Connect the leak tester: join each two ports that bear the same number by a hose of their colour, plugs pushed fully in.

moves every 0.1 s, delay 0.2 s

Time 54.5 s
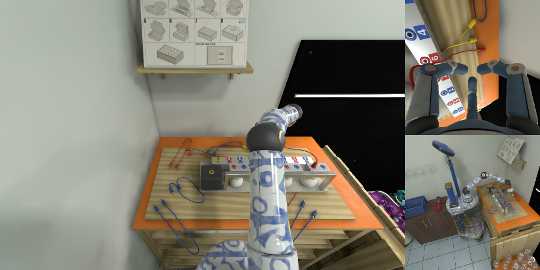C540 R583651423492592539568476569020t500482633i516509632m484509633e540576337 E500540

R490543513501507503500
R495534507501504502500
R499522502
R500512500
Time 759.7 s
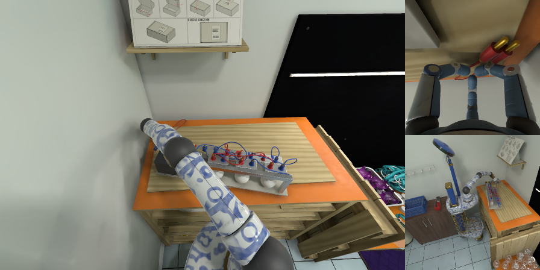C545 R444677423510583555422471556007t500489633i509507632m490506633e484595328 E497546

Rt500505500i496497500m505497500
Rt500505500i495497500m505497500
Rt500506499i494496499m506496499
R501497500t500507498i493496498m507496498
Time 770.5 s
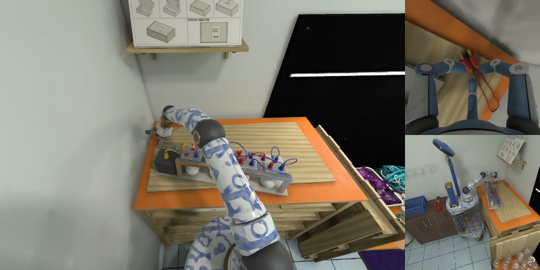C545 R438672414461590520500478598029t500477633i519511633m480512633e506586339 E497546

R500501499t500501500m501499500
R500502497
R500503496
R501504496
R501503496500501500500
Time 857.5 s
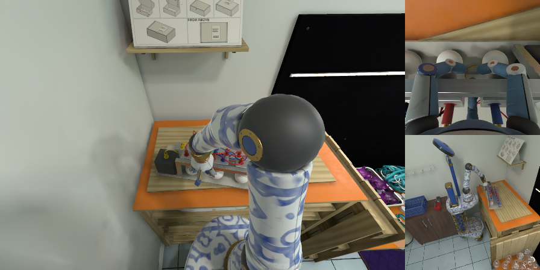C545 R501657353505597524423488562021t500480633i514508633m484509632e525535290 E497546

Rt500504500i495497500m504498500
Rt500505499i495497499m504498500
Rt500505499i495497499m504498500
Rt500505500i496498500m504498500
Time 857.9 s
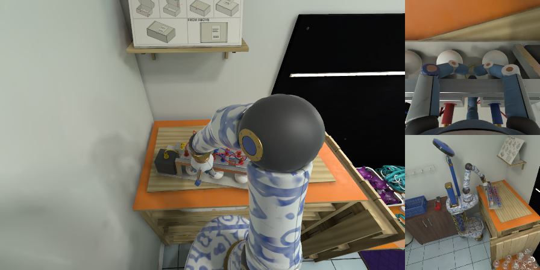C545 R501657353505597524423488562010t500485633i509505633m488507633e525535290 E497546

Rt500504500m504497500
Rt500505500i498499500m505497500
Rt500505499
Rt500501499i498499498m502499498
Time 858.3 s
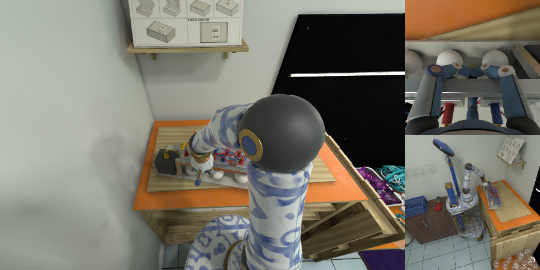C545 R501657353505597524423488562001t500490633i505503634m492504633e525535290 E497546

Rt500503498i495497496m505497496
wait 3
R500497500
R500494500
R500494500
R501494500
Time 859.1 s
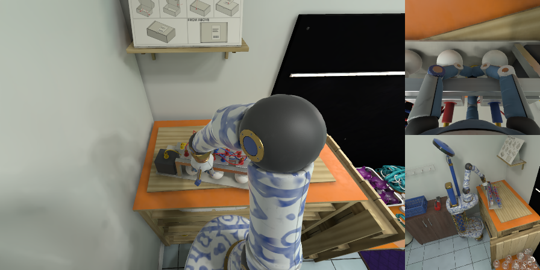C545 R501656353504597524423488562000t500492633i506503634m493504634e525535289 E497546

R500494500i495498497
R500492500t500512491i483491485m516491485
R500491500t500520482i474485470m526485470
R500489500t500526474i469482456m531482455
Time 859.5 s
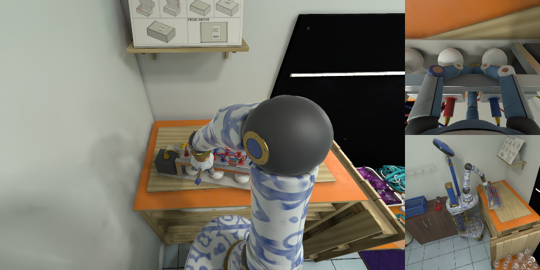C545 R501654352505597523423489562000t500492633i505503634m493504635e526535288 E497546

R500488500i469483457
hold
Rm531483457
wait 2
R500488502i470484458m530483458
R500488504t500525475i470484459
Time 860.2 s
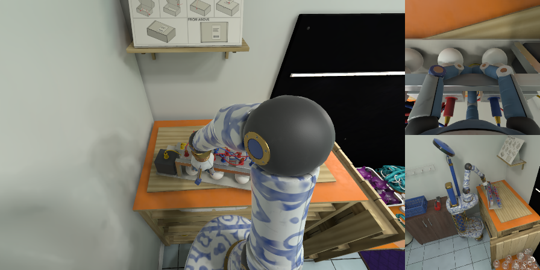C546 R501654352505597523423489563000t500493633i505502633m495502634e526535288 E497546

R500488508500499500500
R500488511i470484458
R500489514500498500500t500526474i469484457m530483457
R500491516
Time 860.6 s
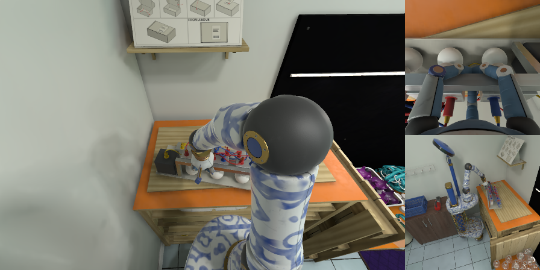C545 R501654354504597523423489562000t500493633i505501633m495502634e526535289 E497546

R500492517
R500492518501498500500
R499492518500497500500
R499492518500497500500
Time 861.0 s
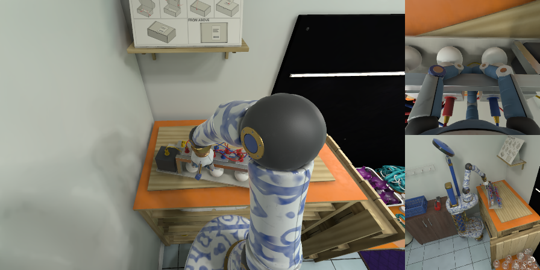C545 R501653358504597524422488562000t500493633i505501633m495502634e525535292 E497546

R499493517500497500500
R500494515
hold
hold
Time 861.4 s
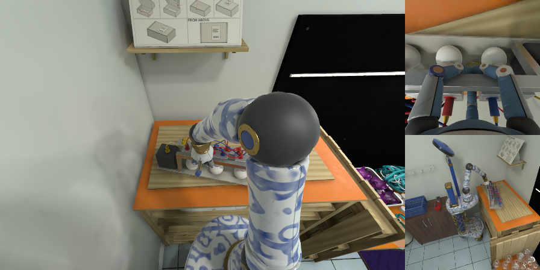C545 R501653361504597524422488561000t500493633i505501633m495502634e525536294 E497546

hold
hold
hold
R502490507
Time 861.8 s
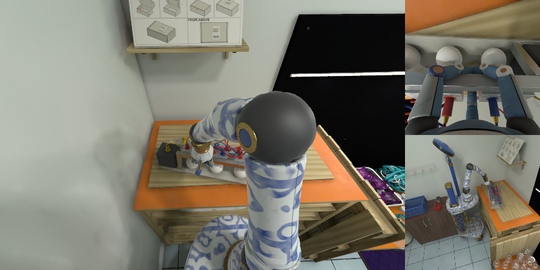C545 R501654362504597524422488561000t500493633i505501633m495502634e525536294 E497546

R505490508
R508490509
R512491511499496500500t500525475i470484459m530484459
R515491512
R517491512t500526474i468483456m530483457
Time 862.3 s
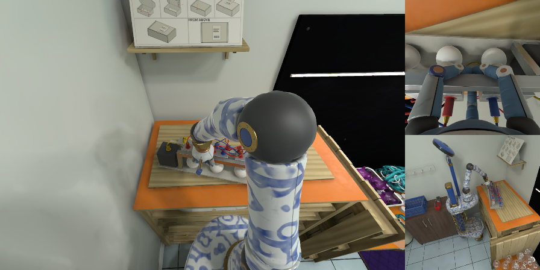C545 R502653363504597524422488561000t500493633i505501633m495502634e526537295 E497546

R518491511500497499500
R517490510500496499500
R516489509m531483456
R516488509
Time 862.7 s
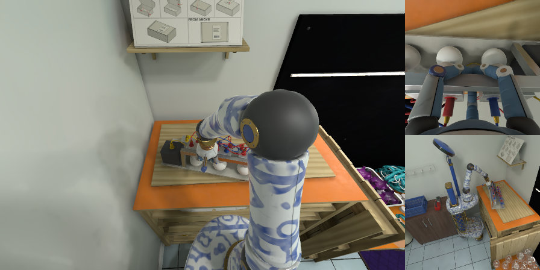C546 R507654366504597524421488560000t500494633i505502633m495502634e527537296 E497546

R517489510
R517489510500496500500
R517489509
R517489509
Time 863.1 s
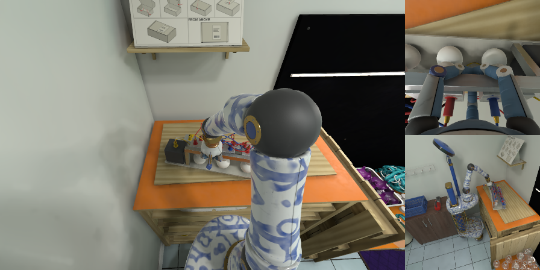C545 R512654369503597524420488559000t500494633i505502634m495503634e529537297 E497546

R517489509499497499500
R517488509
R517488510500497499500
R516488509
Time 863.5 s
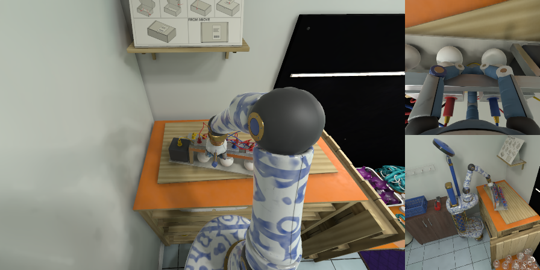C545 R516654371503597524419488558000t500494633i505502634m495503634e531538298 E497546

R514489508500497500500
R511489506
R508488504500497499500
hold
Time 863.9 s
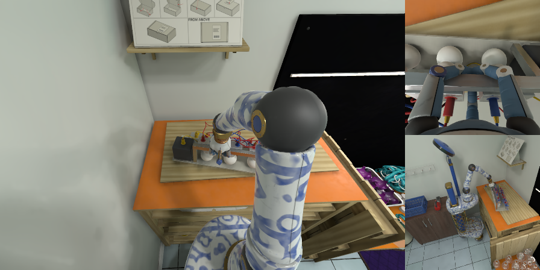C545 R520654374502597524419488558000t500494633i505502634m495503634e533538300 E497546

R505488503
hold
hold
hold
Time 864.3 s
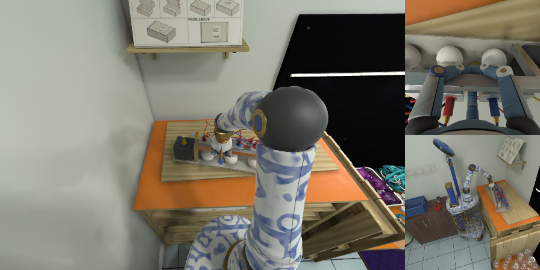C545 R521654374502597524419488557000t500494633i505502634m495503634e532538300 E497546

R505488505
R506488507
R508488510
R509489513
R510490515t500526473i468482455
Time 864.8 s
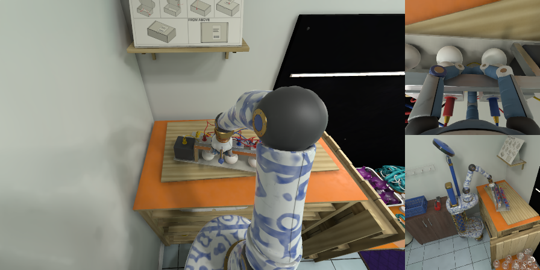C545 R521653375502597524419488557000t500494633i505502634m495503634e533538301 E497546

R511490516
R510490516
R510489515
R510490516
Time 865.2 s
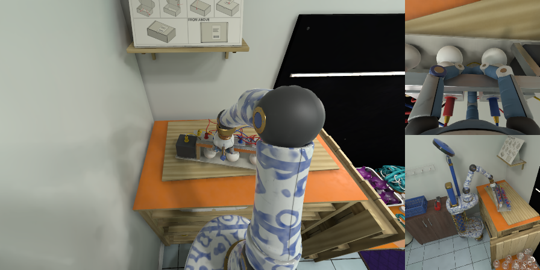C545 R524653379502597524419488557000t500494633i505502634m495503634e534539303 E497546

R511491517
R512492518
R513493520
R513494520
